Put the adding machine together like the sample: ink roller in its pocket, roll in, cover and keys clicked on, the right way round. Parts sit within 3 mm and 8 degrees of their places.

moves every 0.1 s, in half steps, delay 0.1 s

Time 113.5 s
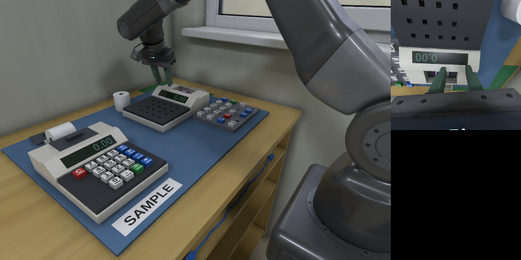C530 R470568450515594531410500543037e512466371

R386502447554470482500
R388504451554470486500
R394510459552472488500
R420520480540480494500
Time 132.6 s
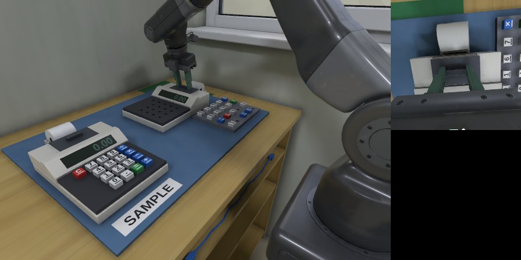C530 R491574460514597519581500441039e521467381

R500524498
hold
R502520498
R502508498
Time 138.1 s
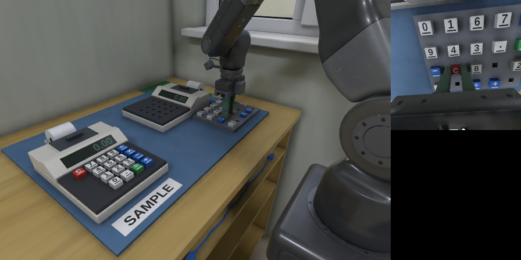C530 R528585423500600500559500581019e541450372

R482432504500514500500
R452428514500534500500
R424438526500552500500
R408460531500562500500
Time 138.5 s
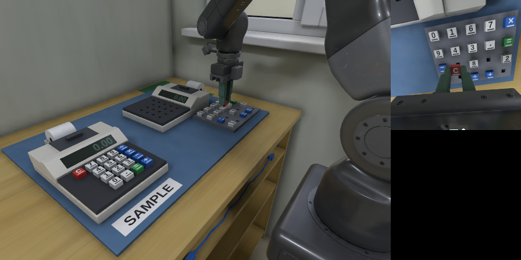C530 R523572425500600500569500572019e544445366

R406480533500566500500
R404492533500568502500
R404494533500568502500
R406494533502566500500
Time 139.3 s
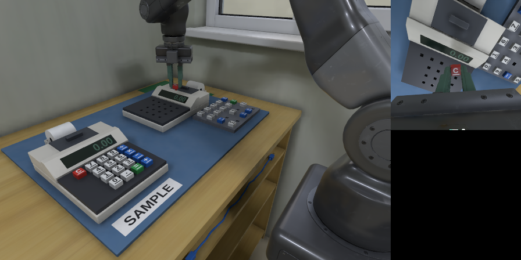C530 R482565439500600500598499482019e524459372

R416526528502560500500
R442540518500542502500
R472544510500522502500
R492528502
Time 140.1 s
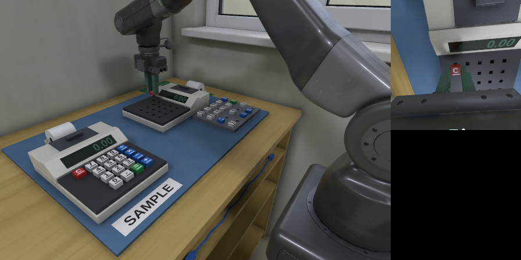C530 R463574446500600500581500441019e511473379

R502510498
R500518498
R500518498500502500500
R500516498
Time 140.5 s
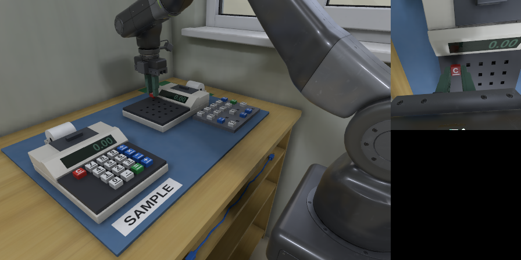C530 R463577446500600500581500441019e511474379

R502518498
R502520498
R502518498
R502524500
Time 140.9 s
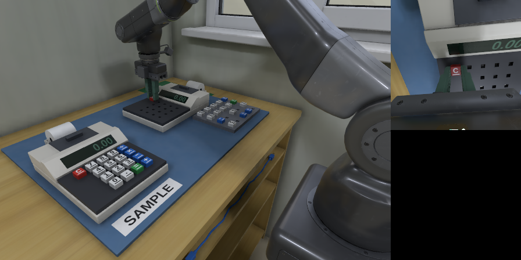C530 R463580445500600500581500441019e510476380

hold
R502522500
R502508500
R502496498
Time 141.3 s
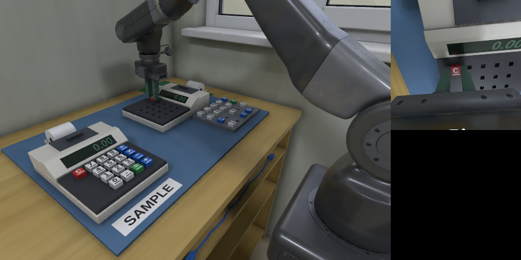C530 R463580445500600500581500441019e510476380

R502492498
hold
hold
R502494500500500500510
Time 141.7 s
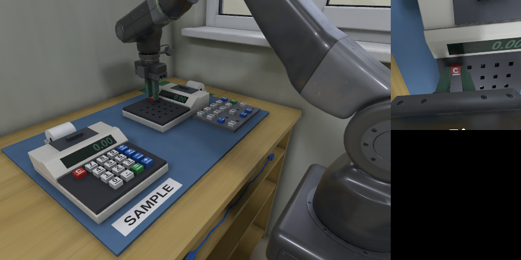C530 R463580445500600500580500441019e510475380

R502498500500500500508
hold
hold
hold
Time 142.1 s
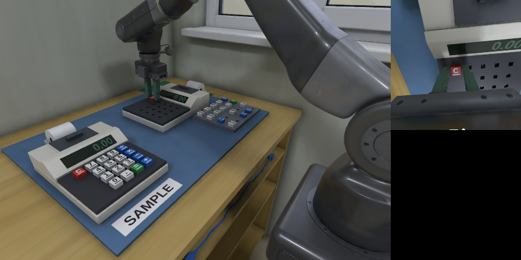C530 R463580446500600500580500441027e510475380

hold
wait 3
R500488498
R504474498500498500500
R522454494502486500500
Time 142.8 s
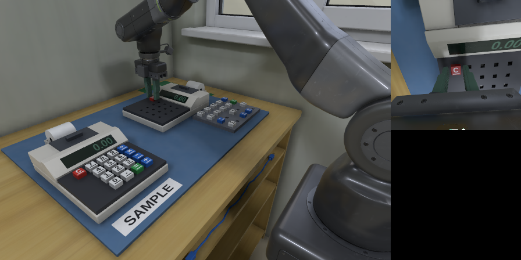C530 R463578446500600500581500441027e510475380

R548444490500470500500
R578454484500452500500
R604476477500436500503
R616494473500428500500
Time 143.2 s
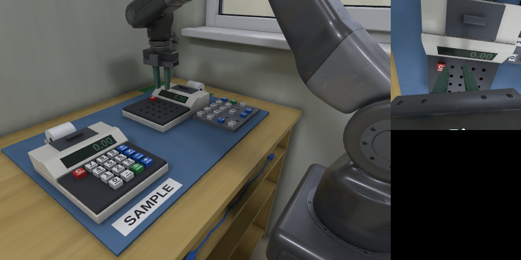C530 R475569443500600500594500465027e518466376

R618502475500426500500
R616506475500426498500
R616506475500426498500
R616506473500424500500
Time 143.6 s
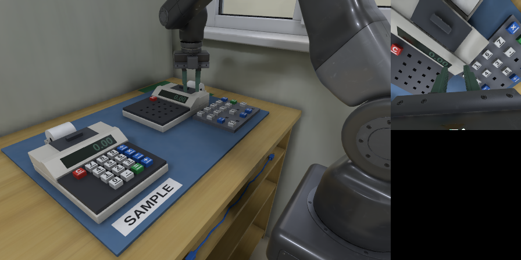C530 R500570438500600500598500519030e531455373

R616508473500424500500
R614518475500428498500
R606528477500432498500
R578542482500450498500
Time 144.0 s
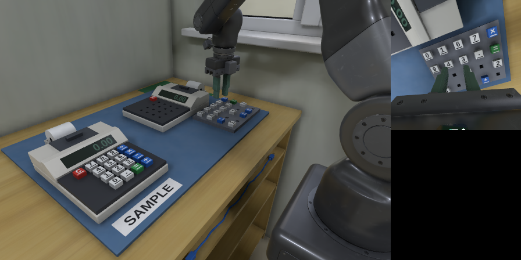C530 R525573433500600500574500567030e543448371

R546546488500470500500
R518530494500486500500
R506508498
R500498498
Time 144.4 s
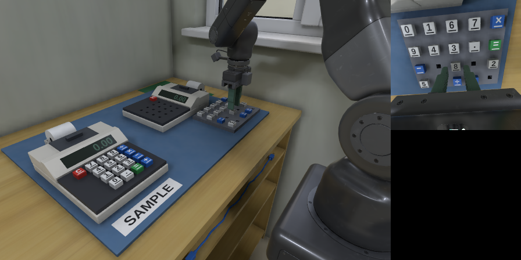C530 R534581431499600500559500581030e546450375

hold
R500500498
R500508498
R500516498
R500518498
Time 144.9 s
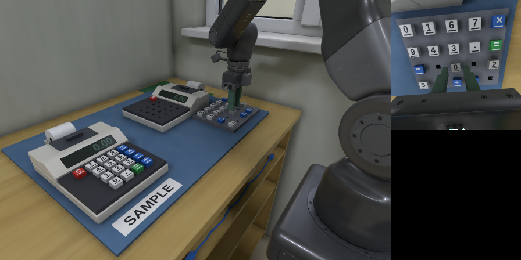C530 R534582431500600500559500581030e546450375

R500516498
R502510498
R502506498
hold
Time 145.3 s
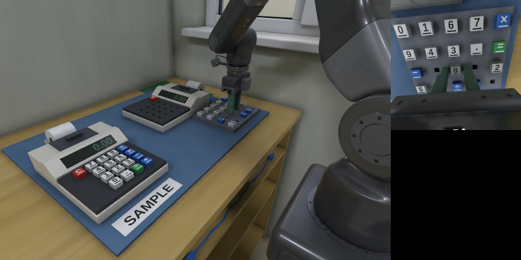C530 R534585431500600500559500581030e544452377

hold
R500498498500500500470
hold
hold
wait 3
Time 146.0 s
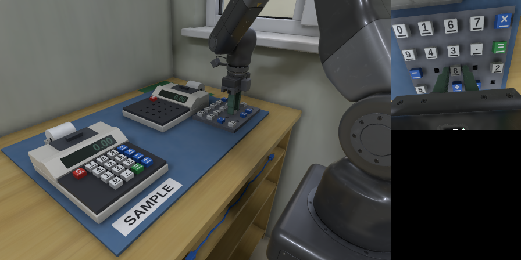C530 R534586431500600500559500581019e544452378

hold
hold
R500488498
R500472498
R494448498500506500500
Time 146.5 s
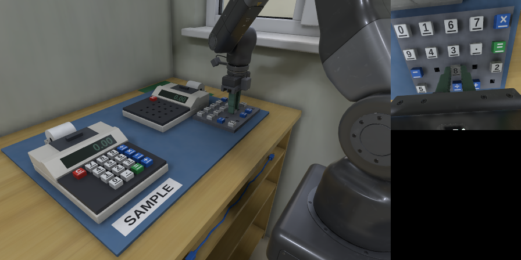C530 R534584431500600500559500581019e544452377

R482432500500514500500
R456428504500534500500
R430438506500552500500
R416460506500562500500
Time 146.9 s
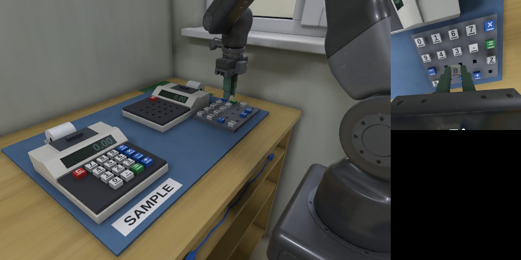C530 R527570432500600500573500568019e546447370

R412480507500566500500
R412492509500568500500
R412494509500568500500
R412494509500566500500
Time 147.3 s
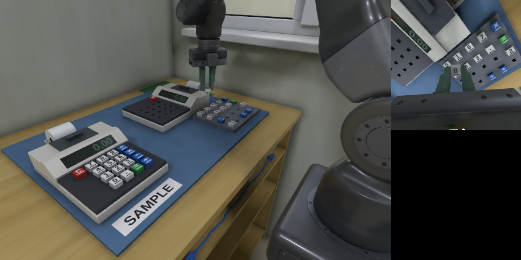C530 R508566434501600500597499526019e539449368

R414494507502566502500
R414494507502568502500
R414496507500568502500
R414512509500566500500
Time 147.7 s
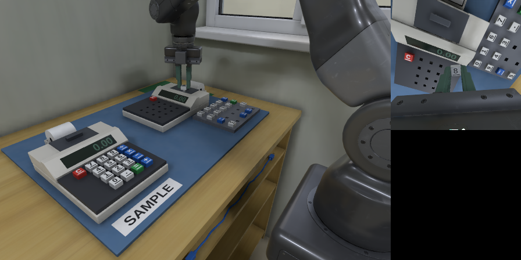C530 R489565436500600500597500476019e530454370

R422526508500560500500
R448540504500542502500
R474544500502522502500
R492530500
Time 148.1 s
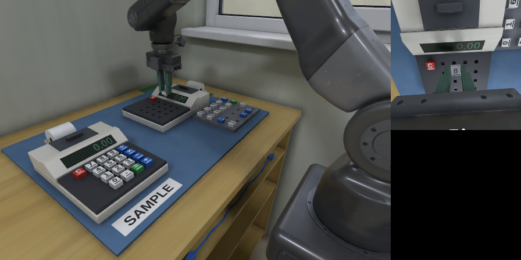C530 R475572437500600500582500442019e519462373

R498510500500502500500
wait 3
R502498498
hold
R504498498
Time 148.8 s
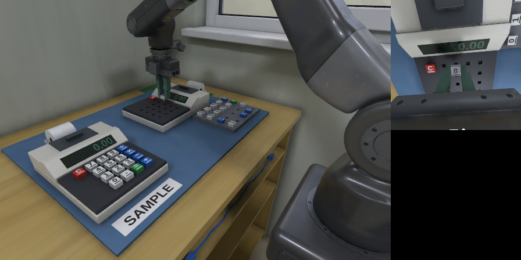C530 R474575437500600500581500441019e518464374

hold
R502498500
hold
hold
R500510498
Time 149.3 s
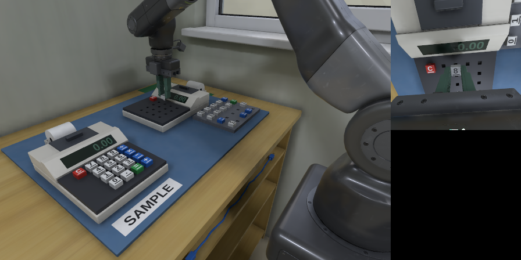C530 R474574437500600500581500441019e518464374

R500520498
R500520498
R502516498
R502516498
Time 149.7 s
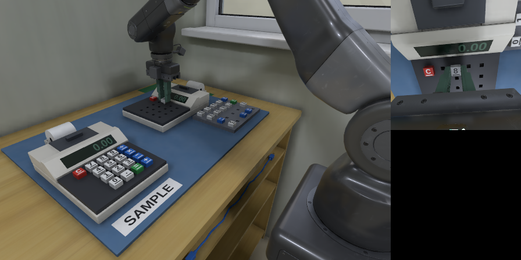C530 R474578437500600500581500441019e517465375

R502518500
R502520500
R502524500
R502526498
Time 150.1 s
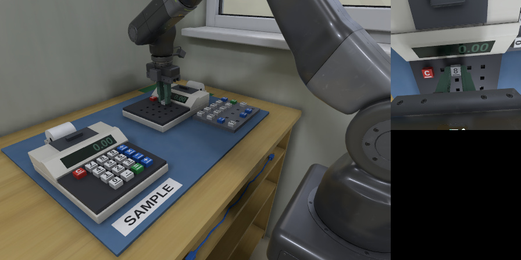C530 R474580437500600500581500441019e516466376

R502522500
R502508500
R502496500
R502492500
